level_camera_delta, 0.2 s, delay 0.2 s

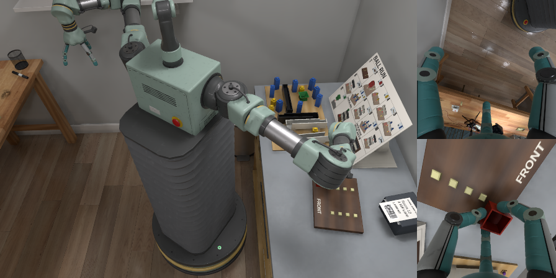R 385 1122 708, -5 99 -13, -98 -2 20, 28, tips 0 -8 145, 26 13 145, -26 13 146. L -641 890 1268, 0 100 0, 81 0 -58, 142, tips 0 82 147, 71 -41 147, -71 -41 147. Base. Camera 1170, -5 77 64, 100 7 0

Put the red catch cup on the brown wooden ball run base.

R500500500500500500524t500478501i512508501m487509500 L500500500500500500500 B500500500
